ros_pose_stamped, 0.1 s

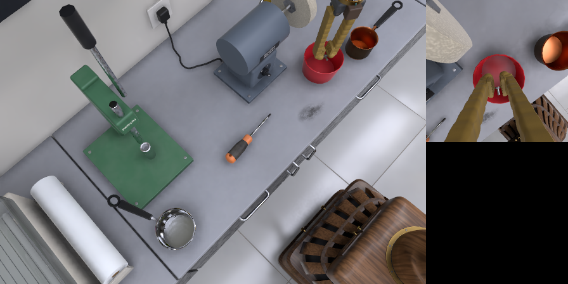R 647 -206 102, 0 1 -100, -57 -82 -1, 12. Camera 425 416 968, 28 -20 -94, -70 -71 -5
pose: {position: {x: 0.6465, y: -0.2063, z: 0.1016}, orientation: {x: -0.955, y: 0.298, z: 0.002, w: 0.007}}
gripper: {position: 0.0119}

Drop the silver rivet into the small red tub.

pose: {position: {x: 0.6465, y: -0.2081, z: 0.0777}, orientation: {x: -0.955, y: 0.297, z: -0.001, w: -0.001}}
gripper: {position: 0.0103}
